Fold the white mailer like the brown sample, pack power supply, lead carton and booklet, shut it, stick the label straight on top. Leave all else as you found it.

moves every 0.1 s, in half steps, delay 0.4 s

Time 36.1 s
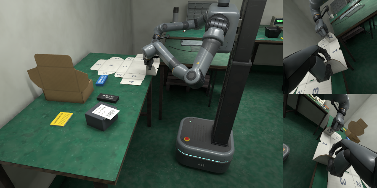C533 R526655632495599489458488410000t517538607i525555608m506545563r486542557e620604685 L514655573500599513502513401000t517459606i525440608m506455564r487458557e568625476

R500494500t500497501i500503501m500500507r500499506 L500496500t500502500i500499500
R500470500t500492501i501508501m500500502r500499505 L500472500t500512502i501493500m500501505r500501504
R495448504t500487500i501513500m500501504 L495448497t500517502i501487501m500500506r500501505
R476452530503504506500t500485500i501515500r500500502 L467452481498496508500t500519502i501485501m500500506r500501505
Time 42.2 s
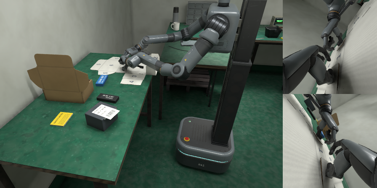C533 R466661626438578488451451428014t516526607i526568608m506544567r487541560e592619658 L461661600448577537515550415013t516474606i526433608m506456568r487459560e555629506

R510474547529500482500t500496500i500504500 L489476455466500494500t500505500i500496500
R507496548523500484500 L486496453472500496500t499501499i500497500
R503504539513500489500t500497500i501505500 L487504462481500496500t500503500i501495500
R503492527507500495500 L493492475490500497500t500502500
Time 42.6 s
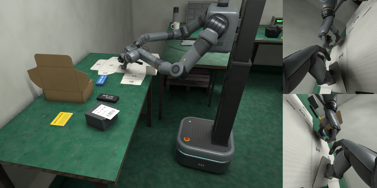C533 R466656629445584498448464423020t517521608i526571609m506544573r487541566e590614663 L459656598451583526516537409020t517479608i526429609m506456574r487460567e553628506

R516466512 L510466483
R526446503 L522444485
R522460501 L519460490
R509486501 L506486497
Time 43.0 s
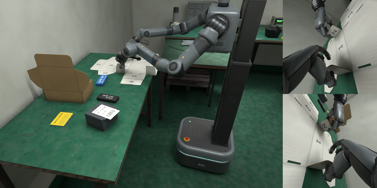C533 R467653639455588512445483419026t517517608i527576609m506544575r487540566e588608667 L457653588454588508517518403026t517483608i527425609m506456575r487460567e549623503

hold
hold
R531494523497494494500 L529494510497504494500
R564488544494490487500 L559486518495506485500
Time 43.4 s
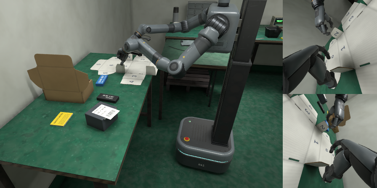C533 R472645640455588513445484418029t518515608i527578609m506544575r487540566e591606671 L460645584454588507517516403029t517484608i527423609m506456575r487460567e549622499

R579486560492488486500 L571482525494508483500
R578492561493488484500 L570486527494510483500
R572502560493488484500 L567498525494510483500
R566512562493488484500e538480527 L563514523492508482500
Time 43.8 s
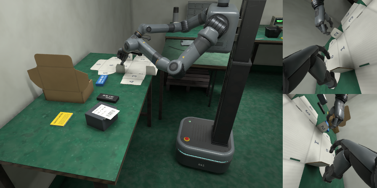C533 R473645642457590512446485417029t518515608i527578609m506544575r487540566e593606672 L462645585456590507516515402029t517484608i527423609m506456575r487460567e549622499

R560528565491488483500 L548536516492508482500
R551542567491488483500 L530556513494508483500
R541556565492488482500 L510572506495508481500
R530556559493488484500 L500570504494508483500
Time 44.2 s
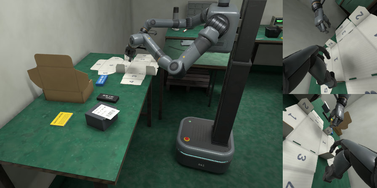C533 R490643654466594504451486414029t518515608i527578609m506544575r487540566e604602681 L477643590468595505511509401029t517484608i527423609m506456575r487460567e549623499

R517536535496492491500 L497544501497506489500
hold
R504498500 L501498498500500500500
hold
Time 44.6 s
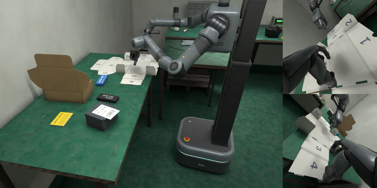C533 R503653670479598495458486410029t518515608i527578609m506544575r487540566e606601682 L485656593483598501505502400029t517484608i527423609m506456575r487460567e549623503

R500506500 L500502500
R496530502491500504500 L499520502
R496552502479500509500 L501536503
R499554502472500512500 L501538503
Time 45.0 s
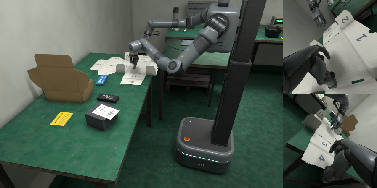C533 R504656672481598493460486409029t518515608i527578609m506544575r487540566e605602682 L485660593486599500503501400029t517484608i527423609m506456575r487460567e549623503

R500544496472500512500 L501532503
R499526486481500510500 L500524500
R496510479 L502524497
R491500479503500499500 L502524497498498499500i500498501
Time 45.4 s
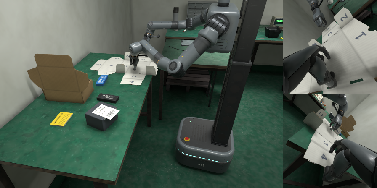C533 R504664672477596483461475411029t518515608i527578609m506544575r487540566e603607678 L485664594486599500503501400029t517484608i527423609m506456575r487460567e550624504

R491496479506500497500
R495482485510500494500 L501524498498500499500t500501501i500498502
R496470491514500492500
R492454486513500494500e514474524 Li500498503
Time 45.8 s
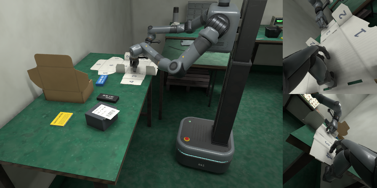C533 R504668669472592472463463415029t518515608i527578609m506544575r487540566e601609675 L485666594485599501503501400028t517484607i527424608m506456575r487460567e550625505

R489440475509500496500
R489428459500500500500 Lt501502501i500497503
R487424446492500502500t499501499
R484424435486500504500 Li500496503
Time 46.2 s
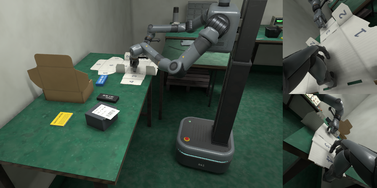C533 R503663666476595481462472412029t518515608i527578609m506544575r487540566e604606678 L485666594485599500504501400028t517484607i527424608m506456575r487460567e550625505

R480428426485500505500
R478444415484500507500e495500497 Li500495503
R476460405484500507500
R478482399483500506500 Li500494504
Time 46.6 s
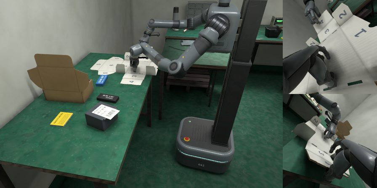C533 R502649658476595481461472412029t517515608i527578609m506544575r487540566e606604681 L485666594485599501504501400028t517485608i527424608m506456575r487460567e550625505

R477504396483500506500
R479526409485500505500t501500500 Li500493504
R480538426488500505500
R487544458 Li500492504
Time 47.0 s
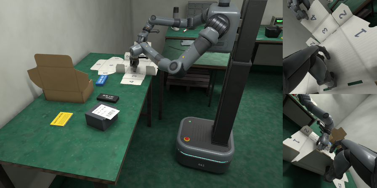C533 R497635637470591470463460416029t516515608i527578609m506544575r487540567e604605679 L485666594485599501504501400028t517485608i527424608m506456575r487460567e550625505

R493536489495502501500t502503499
R501500522492502502500e510502506 Li501491504
R507464548486500504500t502503499r500499499e519492518 L500524496
R511452573483500506500 L498516496
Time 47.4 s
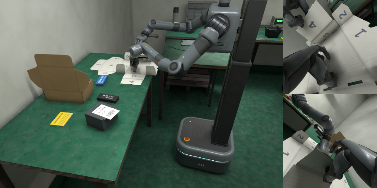C533 R494639620468587462465452419031t516513608i527578609m506544575r487541568e601610674 L485666594485599501504502400028t517485608i527425608m506456575r487460567e550625505

R515460590483500506500r500499499 L495502497i501491504
R518472601483500506500 L488472500t501501501i501491504
R519484603483500506500r500499499 L482444503t500498500i500500501
R518490596495500501500t499499500r500500501 L482438499500500504500t499495499i499511497
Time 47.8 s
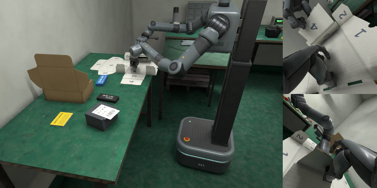C533 R495637625465583457467446423030t517514608i527578609m506544575r487541567e605611675 L485666594485599501504502400028t517484608i527424609m506456575r487460567e550625505

R516494583509500496500r500500501e504470521 L488448493499502509500i499513497
R514492571518500492500t499498501 L490456490498504511500t500495499i500504498
R511494560517500491500 L490460490499502509500t500496500i500503499
R507498536510500494500 L494478494501502505500i500502500
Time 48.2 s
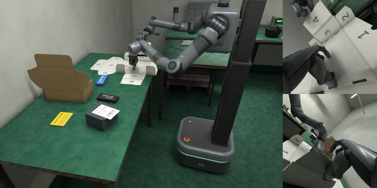C533 R498631642462576448470436429027t519517607i527578609m506544575r487540566e608611677 L483660594486599500504501400032t518485609i527417612m506456575r487460567e547623505

R502500513 Lt500498500
R501500503 Lt500501500i500502500
Lt500497499i499505498m500500498r500500498
Lt500501500i500501500m500500501r500500499
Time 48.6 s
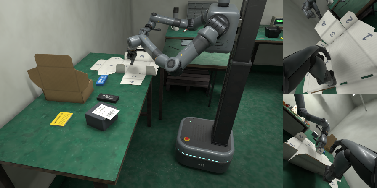C533 R501630659465582455467444424029t518515608i527578609m506544575r487540567e609605681 L480650592479598500502501400021t517479608i526427609m506456575r487460567e545620503

L500500500t500499500i500499500m500500501r500500501
L500498500r500500501
hold
hold
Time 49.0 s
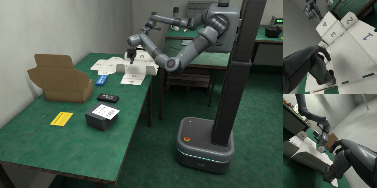C533 R502630661466583456467446423029t517515608i527578609m506544575r487540567e609605681 L480649592478598501501501400018t517478608i526431609m506456574r487460566e545620503

hold
R516482468504512493500 L496484495500500504500
R531466435509524484500 L491466492499502509500
R539462416510528483500 L486458487500502512500
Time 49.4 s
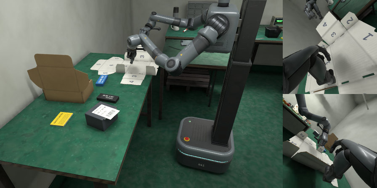C533 R502630661466583456467446423029t517515608i527578609m506544575r487540567e609605681 L480649592478598501502501400017t517477608i526430609m506456575r487460567e545620503

R534466413510530483500 L482462487500502512500
R520486410508530482500e526454522 L471472486499502509500
R502504409506528482500e499464513 L466480487499504509500
R487522411506528482500e470490499 L461490487501504510500
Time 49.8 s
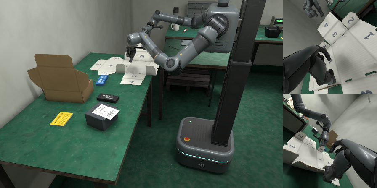C533 R507625650468588466451453426029t517515608i527578609m506544575r487540567e619601686 L478643591473596501501501400017t517477608i526430609m506456575r487460567e544619501

R478534415508528482500e452520484 L460498489500502512500
R473542419510528483500 L460504489500502512500
R468548424509528484500 L460510489498502511500
R468554428507530483500 L462516490501502510500
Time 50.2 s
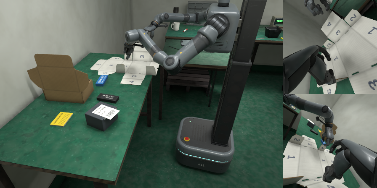C533 R509624634473593476433464435029t517515608i527578609m506544575r487540567e622594689 L472639588467594501498501400017t517477608i526430609m506456575r487460567e542616501

R468560435510530483500 L466522492501504510500
R471570446511530481500 L472530496500504512500
R472578456510530483500 L478534499500502512500
R478584466510530483500 L481538501501502510500
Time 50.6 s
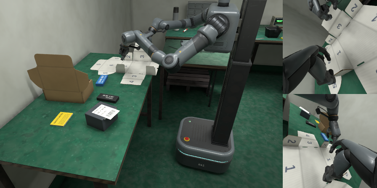C533 R502635615483598488415480451029t517515608i527578609m506544575r487540567e606604680 L462640586459591502497501400017t517477608i526430609m506456575r487460567e541614501

R482582476509526484500 L486538501499502509500
R488552489506516490500 L491524499499502506500
R498518496 L497508501
hold
